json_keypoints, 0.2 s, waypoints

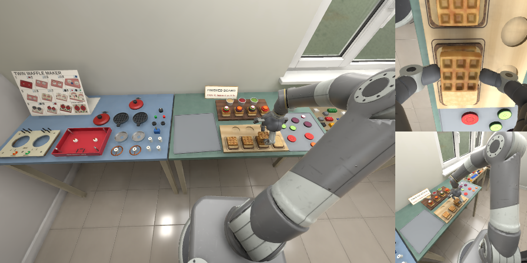R 533 -208 87, 2 0 -100, 100 1 2, 50, tips 0 -39 163, 30 104 172, 0 34 162, -30 103 172. Base. Camera 15 159 779, 61 2 -79, 4 -100 0
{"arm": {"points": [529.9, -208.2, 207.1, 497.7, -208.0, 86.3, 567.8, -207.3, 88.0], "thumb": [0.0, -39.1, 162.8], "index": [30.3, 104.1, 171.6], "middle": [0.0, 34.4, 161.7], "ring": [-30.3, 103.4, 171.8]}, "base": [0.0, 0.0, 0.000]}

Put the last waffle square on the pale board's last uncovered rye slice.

{"arm": {"points": [532.8, -258.8, 204.7, 507.8, -259.9, 84.1, 563.5, -257.7, 85.4], "thumb": [0.0, -37.0, 162.7], "index": [30.3, 104.0, 171.7], "middle": [0.0, 31.1, 161.1], "ring": [-30.3, 103.5, 171.7]}}
